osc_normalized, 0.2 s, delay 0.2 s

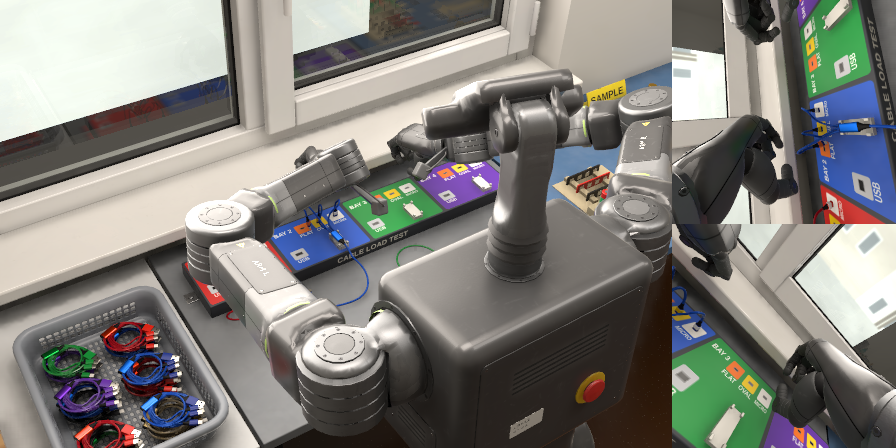R 613 -286 88, 32 -5 -95, 93 19 31, 5, tips 18 32 107, 18 62 108, 6 43 74, -10 40 66, -21 39 59. L 623 -53 110, 44 46 -77, -65 75 7, 15, tips 17 -26 106, 17 -68 108, 6 -43 74, -10 -40 66, -21 -39 59. Base. Camera -482 551 1160, 64 -39 -67, -52 -85 0

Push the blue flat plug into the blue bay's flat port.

[0.000, 0.000, 0.000, 0.000, 0.000, 0.000, 0.89, 0.000, 0.000, 0.000, 0.000, 0.000, 0.000, 0.000, 0.000, 0.000, 0.000, 0.000, 0.000, 0.000, 0.000, 0.000, -0.019, 0.037, -0.003, -0.264, 0.089, 0.290, 0.70, 0.000, 0.000, 0.000, 0.000, 0.000, 0.000, 0.000, 0.000, 0.000, 0.000, 0.000, 0.000, 0.000, 0.000, 0.000, 0.000, 0.000, 0.000]
